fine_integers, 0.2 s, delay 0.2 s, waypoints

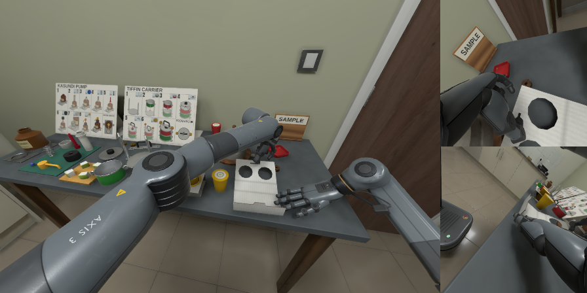R 407 -340 -11, 2 1 -100, 23 97 1, 29, tips 58 103 74, 33 143 96, 6 153 101, -22 144 97. L 622 -242 59, -10 11 -99, -60 79 15, 36, tips 17 -11 113, 27 -82 114, 6 -44 75, -13 -40 67. Base. Camera 136 -7 468, 83 -8 -55, -9 -100 0
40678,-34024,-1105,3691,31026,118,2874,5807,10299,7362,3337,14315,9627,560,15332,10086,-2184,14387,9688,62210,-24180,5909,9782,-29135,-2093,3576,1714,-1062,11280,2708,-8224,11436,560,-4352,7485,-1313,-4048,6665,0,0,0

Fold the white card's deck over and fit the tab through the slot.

40610,-34500,-2346,3592,31255,-1059,1405,5818,10297,7359,3327,14312,9632,560,12379,12325,-2176,14413,9767,59633,-23593,6460,9782,-29115,-2127,3614,1722,-1051,11281,2682,-8263,11400,560,-4354,7425,-1317,-4065,6629,-1,0,-1
